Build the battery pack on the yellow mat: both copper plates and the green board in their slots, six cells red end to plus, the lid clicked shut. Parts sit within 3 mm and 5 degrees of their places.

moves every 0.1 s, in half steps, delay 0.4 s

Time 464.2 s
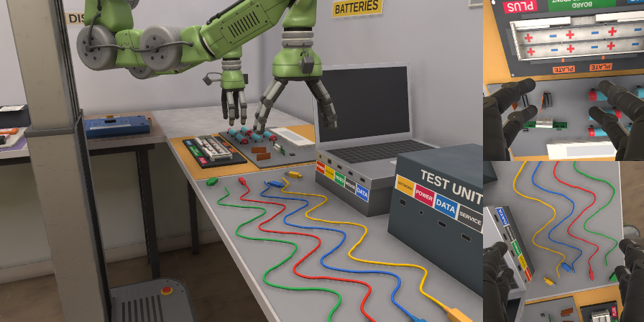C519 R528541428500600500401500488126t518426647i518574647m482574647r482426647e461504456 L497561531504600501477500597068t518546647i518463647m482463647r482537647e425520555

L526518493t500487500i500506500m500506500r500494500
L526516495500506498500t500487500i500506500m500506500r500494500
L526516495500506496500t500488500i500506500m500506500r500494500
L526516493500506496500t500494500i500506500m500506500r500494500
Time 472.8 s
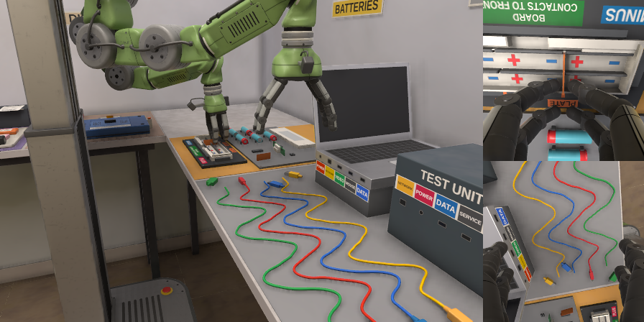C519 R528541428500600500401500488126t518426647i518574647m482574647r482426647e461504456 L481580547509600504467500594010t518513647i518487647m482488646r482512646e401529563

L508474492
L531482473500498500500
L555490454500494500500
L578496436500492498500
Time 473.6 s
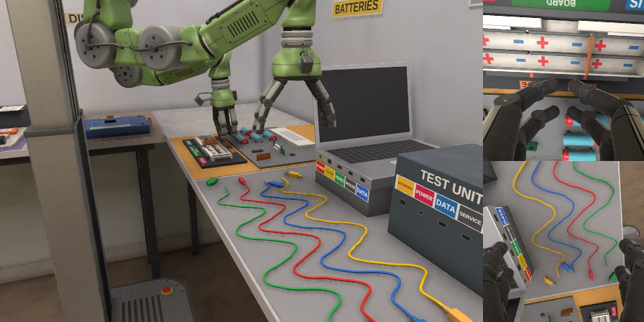C519 R528541428500600500401500488126t518426647i518574647m482574647r482426647e461504456 L492575538509600504463499593010t518513647i518487647m482488646r482512646e415526558

L584502426498492496500
L564504446498494496500
L541504467
L516504484
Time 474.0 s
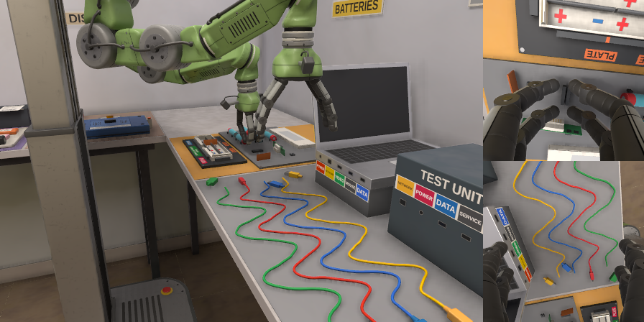C519 R528541428500600500401500488126t518426647i518574647m482574647r482426647e461504457 L513575520508600505457499590010t518513647i518487647m482488646r482512646e438520547

L502500496
L496500502500500498500
hold
L498500502
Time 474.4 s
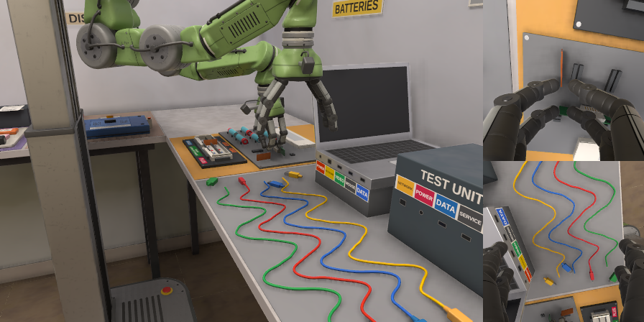C519 R528541428500600500401500488126t518426647i518574647m482574647r482426647e461504457 L524576511509600505455500589010t518513647i518487647m482488646r482512646e448515541

L498506502500498500500
L498512502
L496516502
L496516502
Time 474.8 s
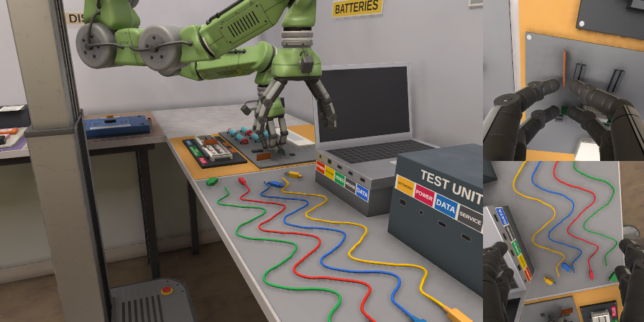C519 R528541428500600500401500488126t518426647i518574647m482574647r482426647e461504457 L524577511509599505455500589010t518513647i518487647m482488646r482512646e448516541

L496514502
L498510502
hold
hold
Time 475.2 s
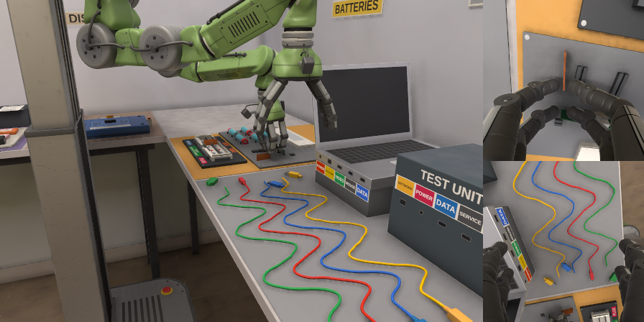C519 R528541428500600500401500488126t518426647i518574647m482574647r482426647e461504457 L524580511509599505454500589010t518513647i518487647m482488646r482512646e448517541

Lt500497500i500503500m500502500r500498500
Lt500495500i500505500m500505500r500496500
Lt500495500i500505500
Lt500495500i500505500m500505500r500496500
Lt500495500i500505500m500505500r500496500
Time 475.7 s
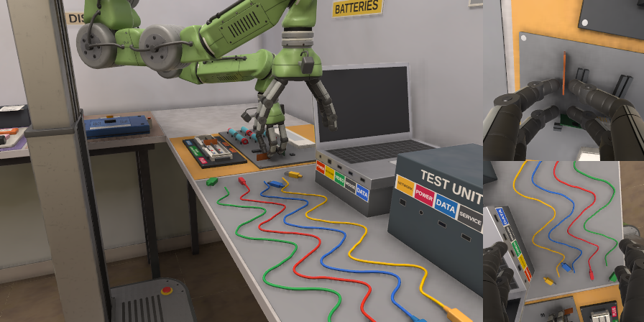C519 R528541428500600500401500488126t518426647i518574647m482574647r482426647e461504457 L524581511509599505454500589009t518512647i518488647m482488646r482512646e448517541

L498500502t500499500i500501500r500496500
Lt500498499i500504498m500502499r500499499
Lt500495497i500509496m500506497r500494497
Lt500493497i500510496m500507496r500493497
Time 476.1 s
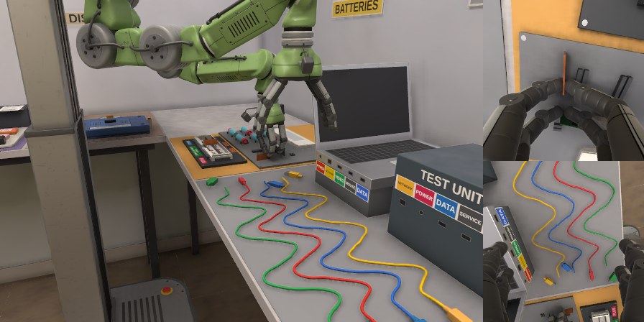C519 R528541428500600500401500488126t518426647i518574647m482574647r482426647e461504457 L524581511509599505454500589000t518507647i518492647m482493647r482508646e448517541

L498498500m500507496r500493497
L496488500m500507497
L496476502
L494464504
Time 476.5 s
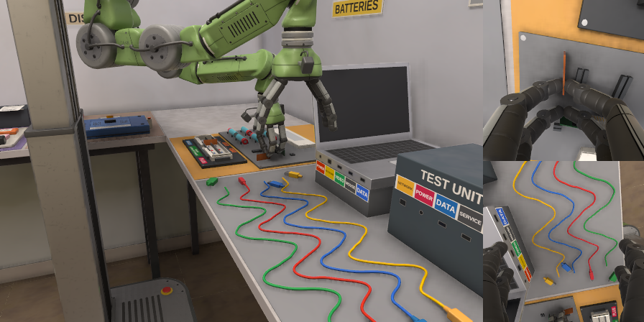C519 R528541428500600500401500488126t518426647i518574647m482574647r482426647e461504457 L524582511509599505454500589000t518507647i518493647m482495646r482507646e448517541

L486460508
Re502498500 L461468519498504502500e472514515
L433484532498508504500
L409496545498510506500
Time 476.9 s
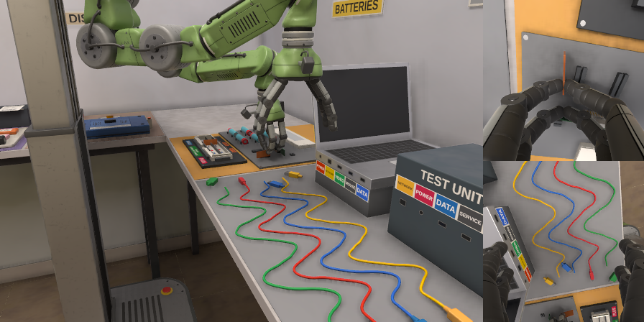C519 R528541428500600500401500488126t518426647i518574647m482574647r482426647e461504457 L523577511509599505454500589000t518506647i518493647m482495646r482507646e447516541

L394500553498512508500
L392508555498512510500
L400516551498510510500
L423520538498508508500
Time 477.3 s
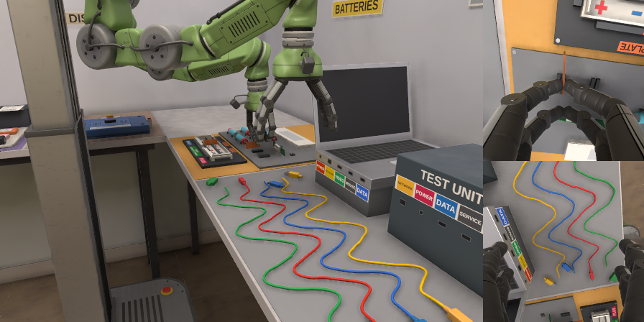C519 R528541428500600500401500488126t518426647i518574647m482574647r482426647e461504457 L511573517508600503459501591000t518506647i518493647m482495646r482507646e436520547

L451518525
L476512511500502504500
hold
hold
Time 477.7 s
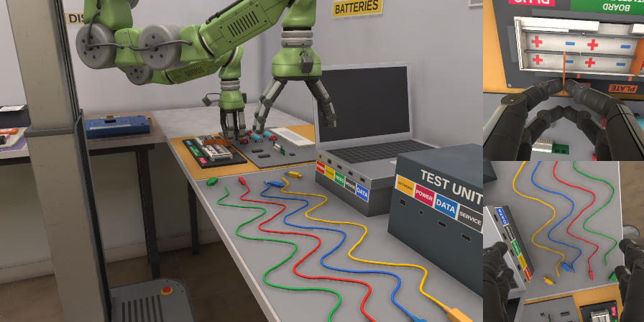C519 R528541428500600500401500488126t518426647i518574647m482574647r482426647e461504456 L490575528503600500466501594000t518506647i518493647m482495646r482507646e418524556

hold
L498502504
L498504504500500502500
L498506502
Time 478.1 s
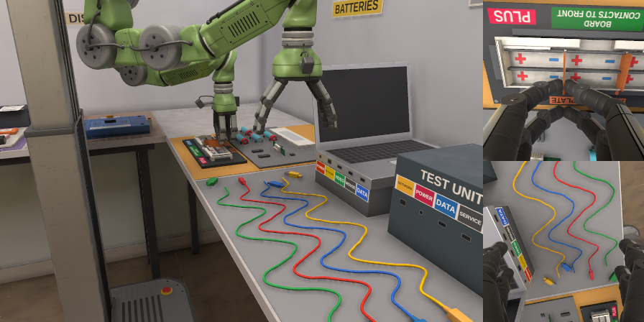C519 R528541428500600500401500488126t518426647i518574647m482574647r482426647e461504457 L488577529501600500467500594000t518506647i518493647m482495646r482507646e416525557

L498508502
L498508502
L500504502500500498500
L498506500502500492500
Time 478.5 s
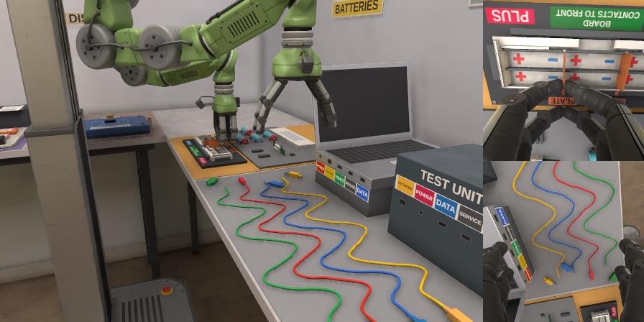C519 R528541428500600500401500488126t518426647i518574647m482574647r482426647e461504457 L488578529500600500467500594000t518506647i518493647m482495646r482507646e416525557

L494506500504500488500
L492504500504502488500
L494502500502502490500
hold
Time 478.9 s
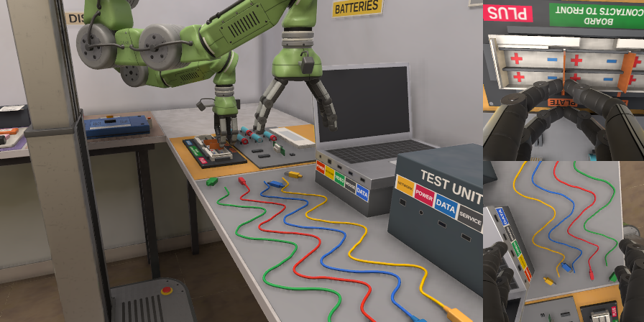C519 R528541428500600500401500488126t518426647i518574647m482574647r482426647e461504457 L488580529502600501467500594000t518506647i518493647m482495646r482507646e415526557

hold
hold
hold
Lt500495498i500507497m500505498r500495498
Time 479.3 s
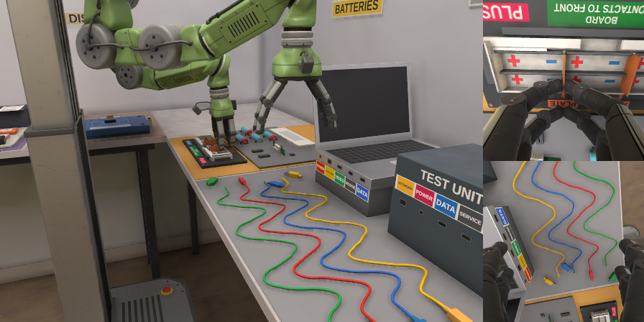C519 R528541428500600500401500488126t518426647i518574647m482574647r482426647e461504457 L487580529509600503468500595000t518506647i518493647m482495646r482507646e412527558

Lt500498499i500502499m500502499r500498499
Lt500501500i500499500m500499500r500501500
Lt500502500i500499500m500499500r500501500
Lt500502500i500498500m500498500r500502500
Lt500503500i500498500m500498500r500503500
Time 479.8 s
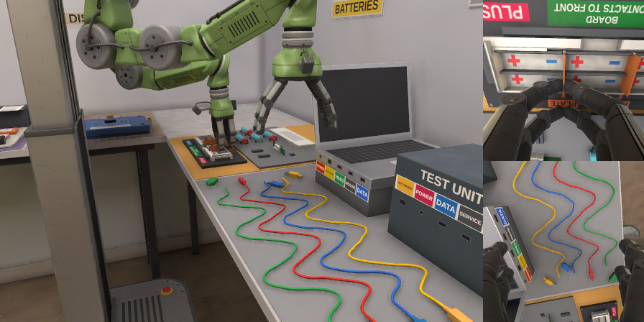C519 R528541428500600500401500488126t518426647i518574647m482574647r482426647e461504457 L487580529509600503467500595000t518507647i518493647m482494646r482507646e412527558

Lt500505500i500495500m500495500r500504500
Lt500504500i500496500
Lm500496500
hold
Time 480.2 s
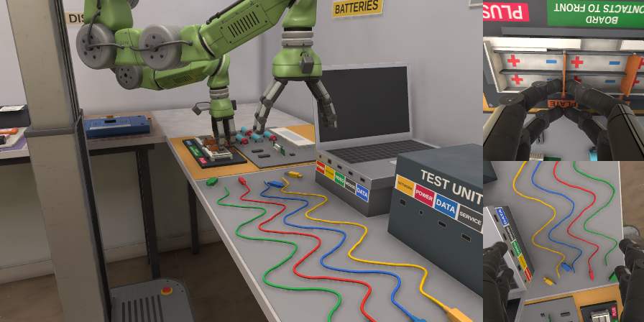C519 R528541428500600500401500488126t518426647i518574647m482574647r482426647e461504456 L487581529509600503467500595003t518509647i518491647m482492646r482509646e412527558

L498498502
L498492502i500500499
L498484502500498500500
L502476500500496500500
L508472500500490500500t500502499i500497500m500497500r500503500
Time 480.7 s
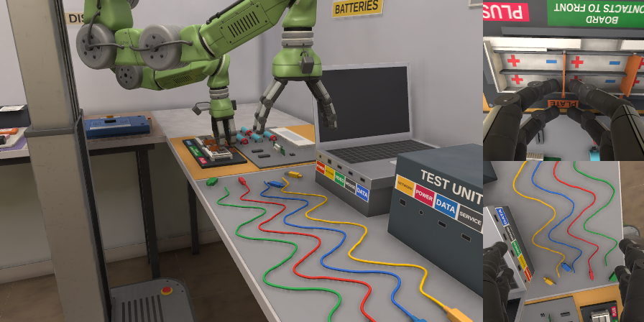C519 R528541428500600500401500488126t518426647i518574647m482574647r482426647e461504457 L487581529509600503467500595011t518513647i518487647m482488646r482512646e412527558

L530480501496468500500t500503499m500496500r500504500
L554490502494444502500t500503500
L576496502492424502500
L590498503492410502500
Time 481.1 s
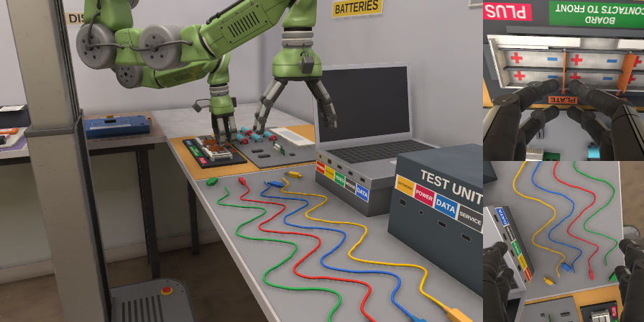C519 R528541428500600500401500488126t518426647i518574647m482574647r482426647e461504457 L488577529509600503465500594010t518513647i518487646m482488646r482512646e413526558

L594498501494404504500
L594498501494404504500
L592500501494406502500
L584504503496412500500
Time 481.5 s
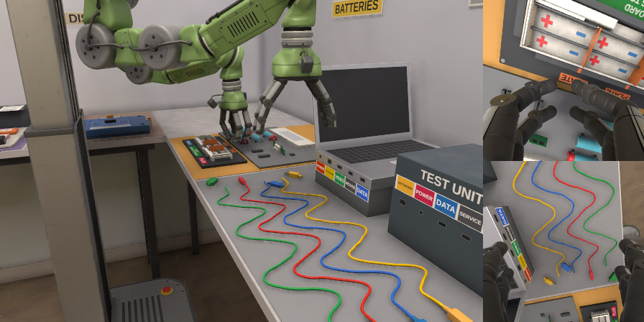C519 R528541428500600500401500488126t518426647i518574647m482574647r482426647e461504457 L501575529506600502427503568016t518516647i518484646m482484646r482516646e428520553

L562506502498434500500
L538508501500458500500
L516504500500480498500
hold
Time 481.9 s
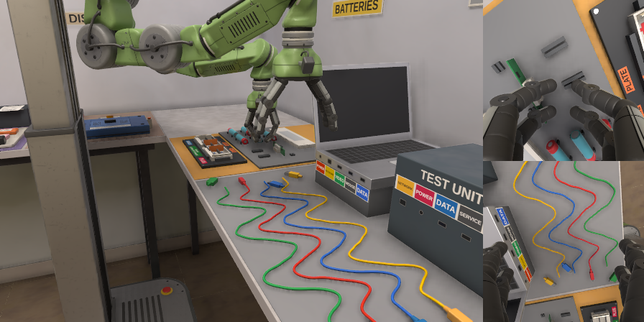C519 R528541428500600500401500488126t518426647i518574647m482574647r482426647e461504457 L522576529500600501400500504016t518516647i518484646m482484646r482516646e449511549

L496500502
hold
hold
hold
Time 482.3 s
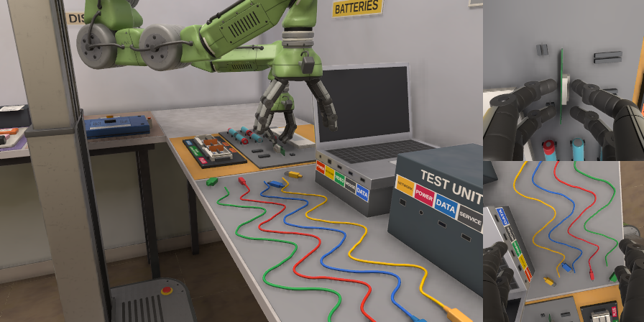C519 R528541428500600500401500488126t518426647i518574647m482574647r482426647e460504457 L530577529500600501403500476016t518516647i518484646m482484646r482516646e455508549

L500504494
L498510490498500500500
L496514492
L498516498
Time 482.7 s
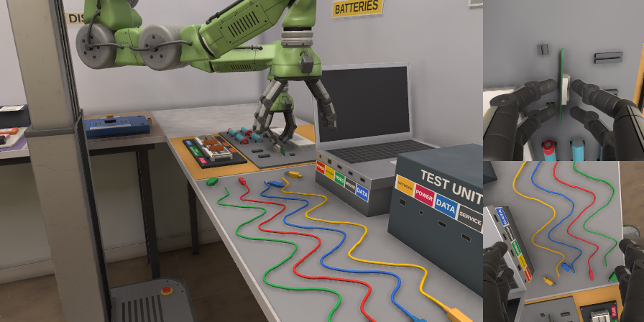C519 R528541428500600500401500488126t518426647i518574647m482574647r482426647e461504457 L529577529500600501403500476016t518516647i518484646m482484646r482516646e455509549

L498514502
L498508502
hold
L498500500
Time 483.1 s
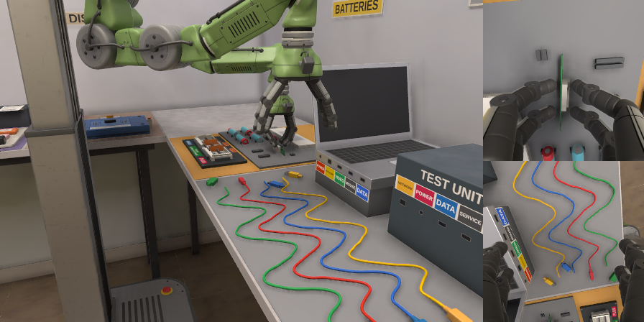C519 R528541428500600500401500488126t518426647i518574647m482574647r482426647e460504457 L530580527500600500403500476016t518516647i518484646m482484646r482516646e455509548

Lt500497500i500502500m500502500r500498500
Lt500495500i500505500m500505500r500496500
Lt500495500
Lt500495500i500505500m500505500r500496500
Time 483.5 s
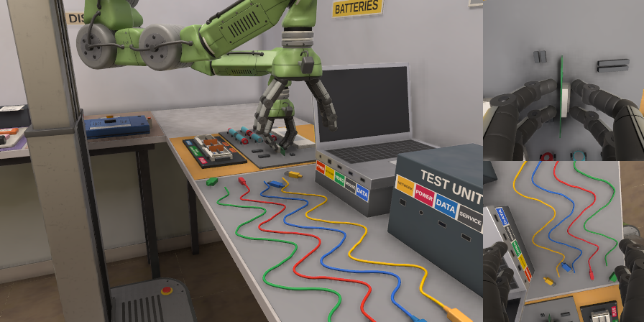C519 R528541428500600500401500488126t518426647i518574647m482574647r482426647e460504457 L530582527500600500403500476016t518516647i518484646m482484646r482516646e456510548

Lt500495500i500505500m500505500r500496500
Lt500495500i500505500m500505500r500496500
Lt500498499i500502499m500502499r500499499
L496500502t500495497i500507496m500507496r500494497
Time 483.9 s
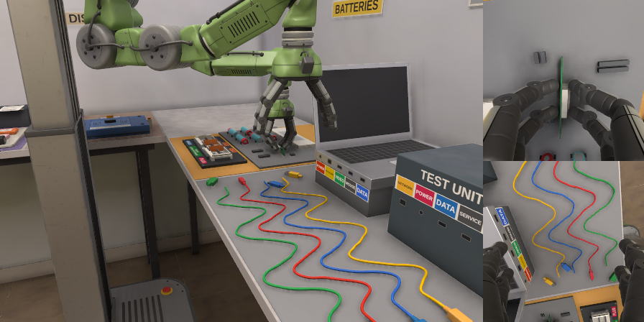C519 R528541428500600500401500488126t518426647i518574647m482574647r482426647e460504457 L530582527500600500403500476008t518512647i518488647m482488646r482513646e456510548

Lt500492495i500512494m500511494r500489495
Lm500511495
hold
hold
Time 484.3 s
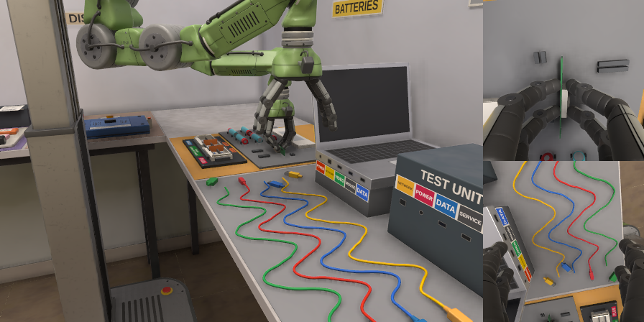C519 R528541428500600500401500488126t518426647i518574647m482574647r482426647e460504457 L530582527500600500403500476004t519510647i518490647m482490647r482512646e455510548

L498488502
L498476502
L494464502
L484458502
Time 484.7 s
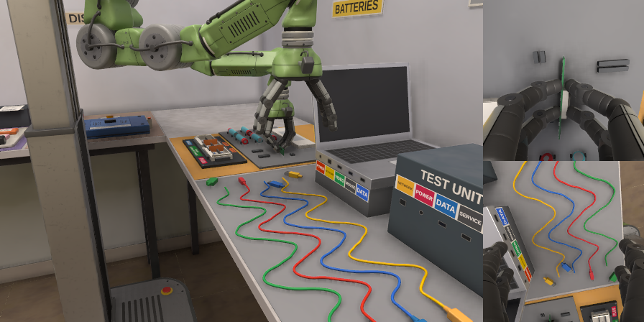C519 R528541428500600500401500488126t518426647i518574647m482574647r482426647e460504457 L530582527500600500403500476001t519509646i518492646m482490646r482511646e455510548

L460470505
L434484506500498500500
L410494509500496502500
L394498511500494502500
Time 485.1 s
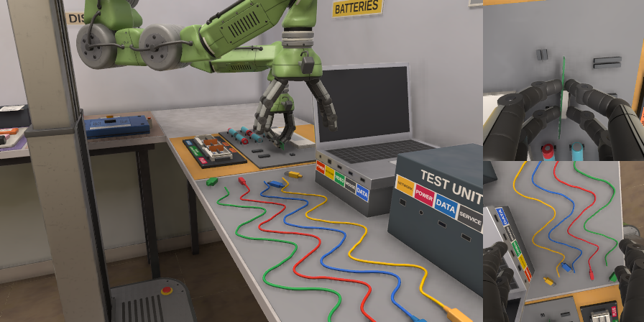C519 R528541428500600500401500488126t518426647i518574647m482574647r482426647e460504457 L529575528500600500403500476001t519509646i518492646m482490646r482511646e454508548

L386500511500494502500
L386502511500494502500
L388502511500494502500
L388502511502496502500
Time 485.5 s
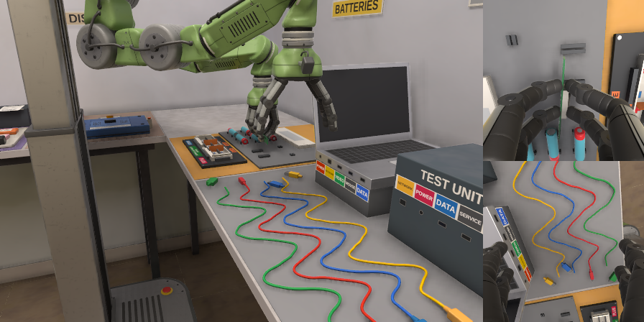C519 R528541428500600500401500488126t518426647i518574647m482574647r482426647e461504457 L511573529501600500403501474001t519509646i518492646m482490646r482511646e437512552

L392504511502496502500
L398506509500494502500
L422508508
L450508507
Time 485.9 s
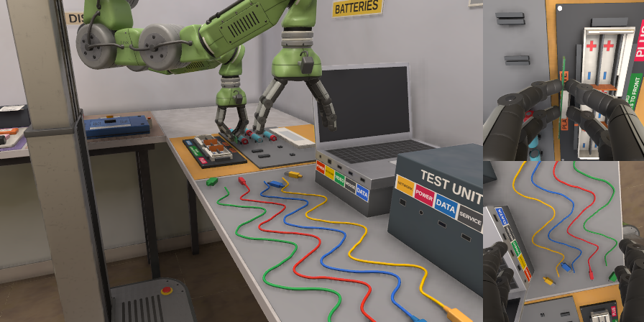C519 R528541428500600500401500488126t518426647i518574647m482574647r482426647e461504456 L487573532501600500405501470001t519509646i518492646m482490646r482511646e414513558

L476506503
hold
hold
hold
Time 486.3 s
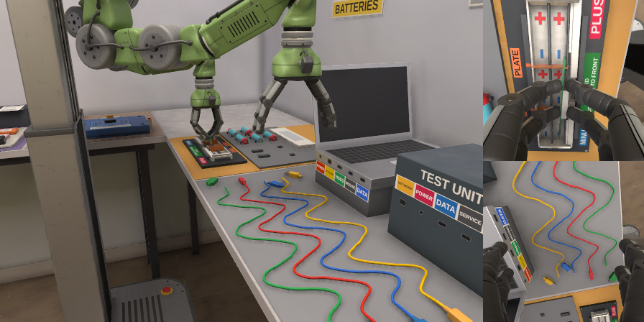C519 R528541428500600500401500488126t518426647i518574647m482574647r482426647e461504456 L471574533501600500405501468001t519509646i518492646m482490646r482511646e399513564

L500502494500494504500
L502506490500490508500e522510491
L502510492
L500514498
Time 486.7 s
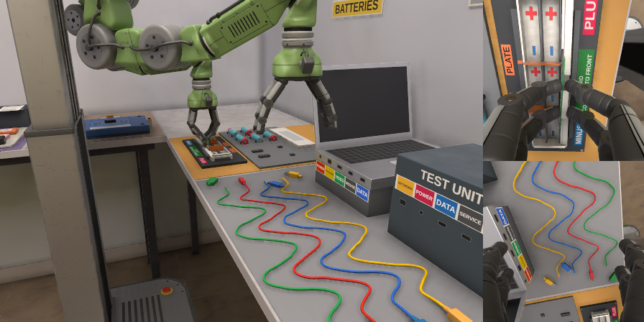C519 R528541428500600500401500488126t518426647i518574647m482574647r482426647e461504456 L470575533500600500405500468001t519509646i518492646m482490646r482511646e399513564

L498512500500498500500
L496510502
L496510502
L498512502
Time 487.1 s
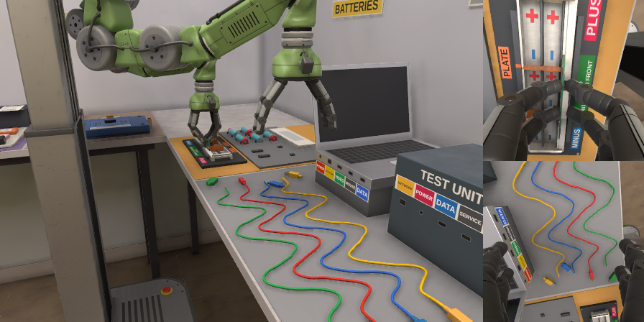C519 R528541428500600500401500488126t518426647i518574647m482574647r482426647e461504456 L471577532496600500407497463001t519509646i518492646m482490646r482511646e402515562

hold
hold
hold
Lt500494497i500508496m500509496r500491496
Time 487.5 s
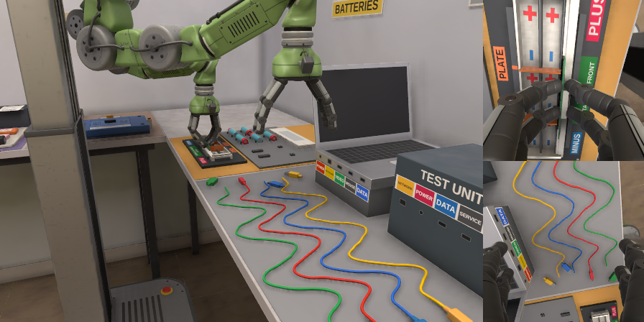C519 R528541428500600500401500488126t518426647i518574647m482574647r482426647e461504456 L470580532496600500407497463001t519509646i518492646m482490646r482511646e402516562

Lt500499499i500502498m500503498r500497498
Lt499505500i500495500m500496500r500503500
Lt499507501i500492501m500494501r500506501
Lt499507501i500492502m500494501r500506501
Li500495501r500504501
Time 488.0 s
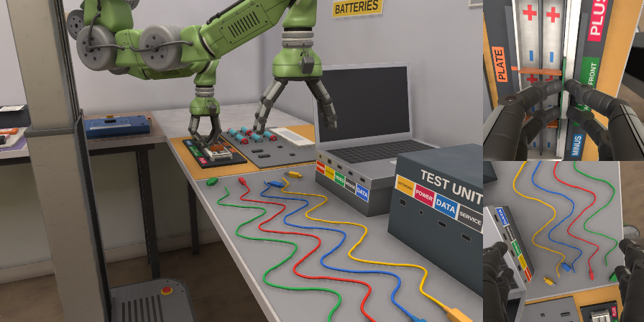C519 R528541428500600500401500488126t518426647i518574647m482574647r482426647e461504456 L471580532496600500407497463001t519509646i518492645m482490646r482511646e402516563

L496496500t500501500m500498500r500501500e500506500
L496490500e500508500
L500482502e500506500
Re500498500 L504476506e504502498
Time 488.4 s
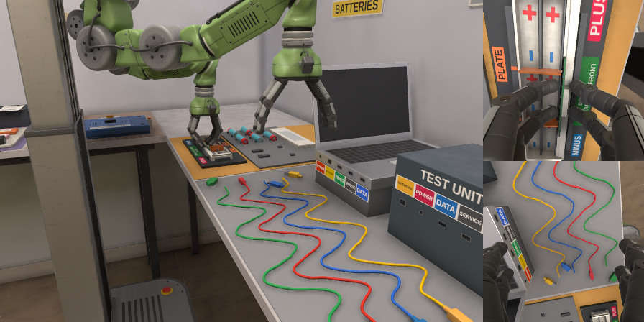C519 R528541428500600500401500488126t518426647i518574647m482574647r482426647e461504456 L471580532496600500407497463016t518516647i518484647m482485647r482516646e402516562

Re500496500 L515480518500502500500t500504500i500496500m500496500r500504500e510508496
Re500496500 L539488535500502498500e524520491
L560496554500502498500e540522489
Re500500500 L580498566500504496500e556518492
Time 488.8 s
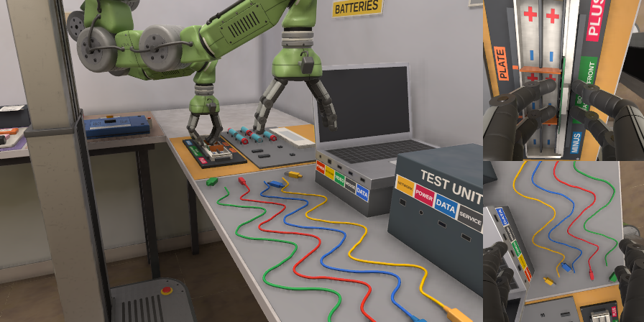C519 R528541428500600500401500488126t518426647i518574647m482574647r482426647e461504456 L471577532497600500407497463017t518516647i518483647m482483646r482516646e402517562

L586500573
L586502575500504496500
L568506562
L547506543502502496500
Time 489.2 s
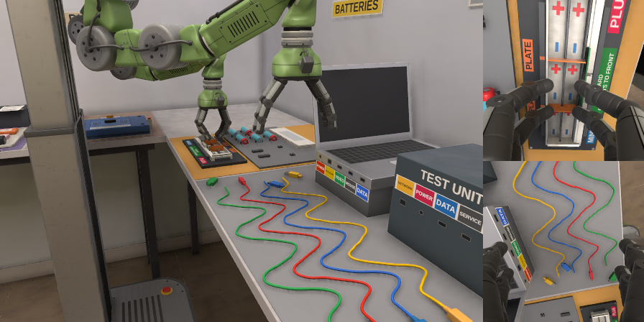C519 R528541428500600500401500488126t518426647i518574647m482574647r482426647e461504457 L481575541497600500407497464025t518520647i518480647m482480647r482520646e411521560

L525506525
hold
hold
hold
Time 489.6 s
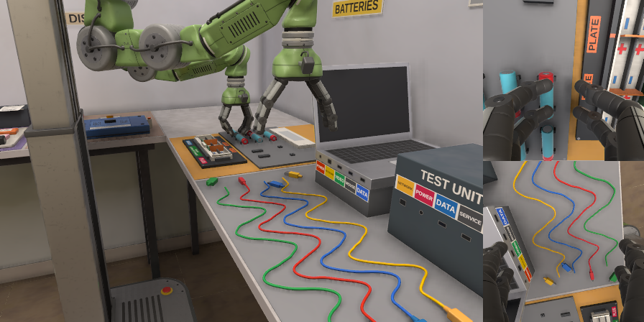C519 R528541428500600500401500488126t518426647i518574647m482574647r482426647e461504457 L498576555499600499406498466025t518520647i518479647m482480647r482520646e423522561

hold
L498506502e498492500
L498514502
L498520500
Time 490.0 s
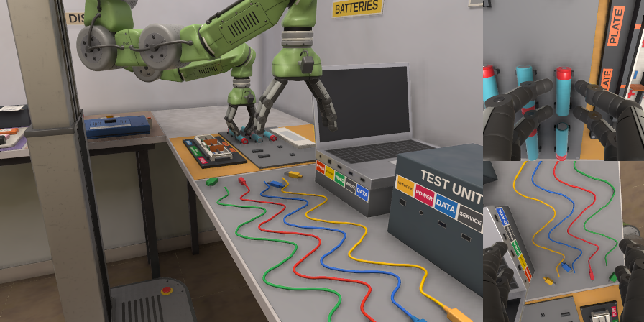C519 R528541428500600500401500488126t518426647i518574647m482574647r482426647e461504457 L501577557500600500406500467025t518520647i518479647m482480647r482520646e424522561

L498522500
L498516500500502498500
L498510500
L498504502
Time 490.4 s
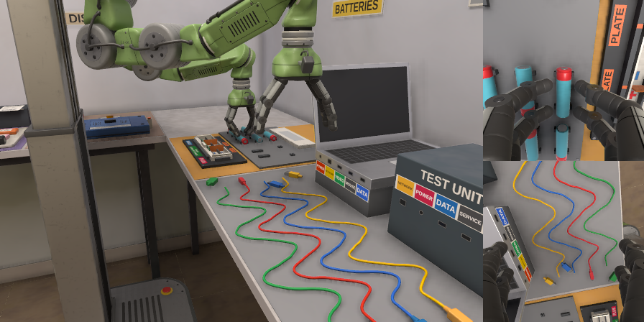C519 R528541428500600500401500488126t518426647i518574647m482574647r482426647e461503457 L501579557500600500406500467025t518520647i518479647m482480647r482520646e424522561

hold
hold
Lt500497500i500503500m500503500r500498500
Lt500495500i500505500m500505500r500495500
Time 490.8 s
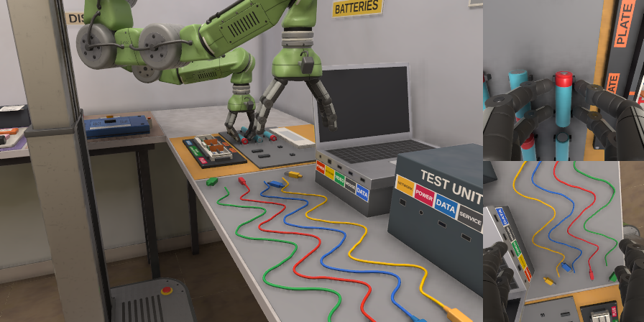C519 R528541428500600500401500488126t518426647i518574647m482574647r482426647e461503457 L501582556500600500405500468025t518520647i518479647m482480647r482520646e423523561

Lt500495500i500505500
Lt500495500i500505500m500505500r500495500
Lt500499500i500501500m500505500r500499500
Lt500494498i500509497m500508497r500492497
Lt500494497m500509496r500491496
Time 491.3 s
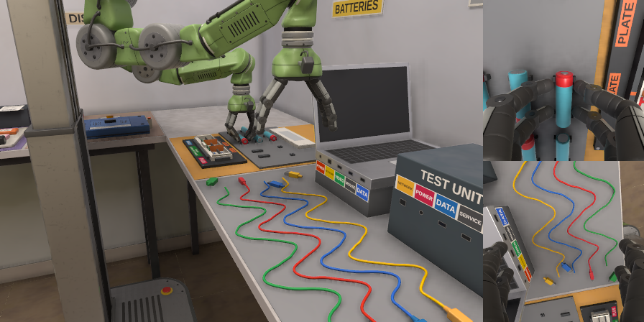C519 R528541428500600500401500488126t518426647i518574647m482574647r482426647e461503457 L501582557500600500405500468019t518517647i518482647m482482647r482518646e423523561

Lm500508496
Li500508497m500507497r500492497
hold
L496500500
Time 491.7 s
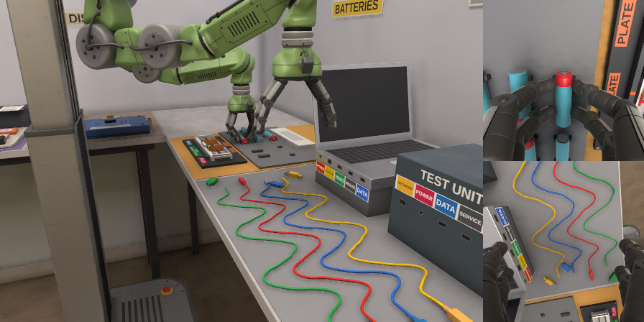C519 R528541428500600500401500488126t518426647i518574647m482574647r482426647e461503457 L501582557500600500405500468015t518515647i518484647m482485647r482516646e423523561

L496498500
L498490500
L498478500
L494464498t500494498i500510497m500509497r500491497
L488458494498500502500
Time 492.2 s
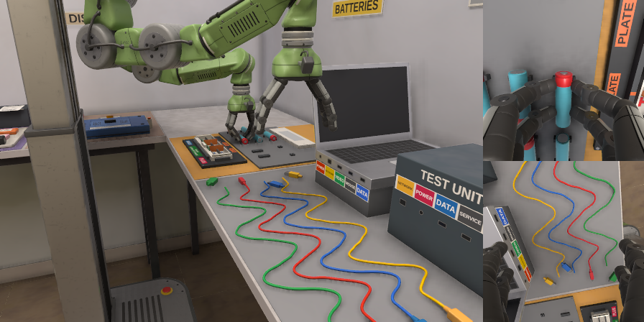C519 R528541428500600500401500488126t518426647i518574647m482574647r482426647e461503457 L501582556500600500405500468015t518515646i518484647m482485646r482515646e423523561

L475468479494500508500
L455486463490500516500
L440494448487500520500
L430498438485500524500e484488496
